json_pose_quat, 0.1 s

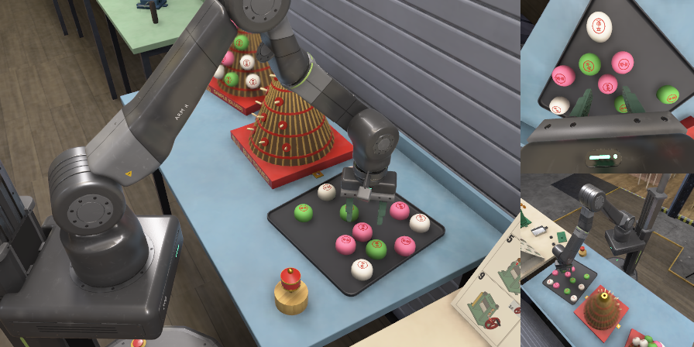R 574 173 66, -1 0 -100, -99 15 0, 55. Base. Camera 434 -615 864, -8 76 -65, 100 6 -6
{"arm": {"position": [0.574, 0.173, 0.066], "rotation": [0.003, 0.650, -0.760, 0.000], "gripper": 0.055}, "base": [0.000, 0.000, 0.000]}

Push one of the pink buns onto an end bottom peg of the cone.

{"arm": {"position": [0.571, 0.173, 0.052], "rotation": [0.000, 0.650, -0.760, 0.001]}}
